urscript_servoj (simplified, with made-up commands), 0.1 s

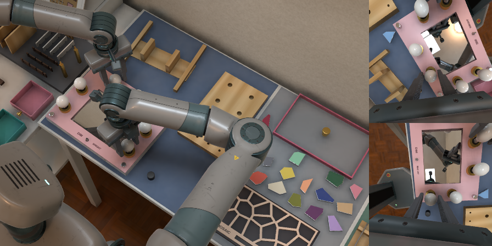R joints 83 8 -86 116 85 -95 35, 426 67 852, 0 0 -100, 96 -28 0, 47. L joints 106 40 -116 106 97 -72 -54, 593 224 851, 1 0 -100, -90 45 -1, 47. Torso joints 616. Base. Camera -43 -431 2226, 40 25 -88, 51 -86 -2
right: servoj([1.4538, 0.1326, -1.5059, 2.0305, 1.4841, -1.6621, 0.6064])
right: rq_move(162)
left: servoj([1.8461, 0.6987, -2.0197, 1.8509, 1.6962, -1.2535, -0.9466])
left: rq_move(162)
set_torso([0.616])
set_base([0.000, 0.000, 0.0000])

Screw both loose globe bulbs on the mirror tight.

right: servoj([1.4713, 0.1337, -1.5187, 2.0272, 1.4985, -1.6464, 0.0116])
left: servoj([1.8748, 0.6886, -2.0576, 1.8514, 1.7157, -1.2297, -0.4534])
set_torso([0.614])
set_base([0.000, 0.000, -0.0004])
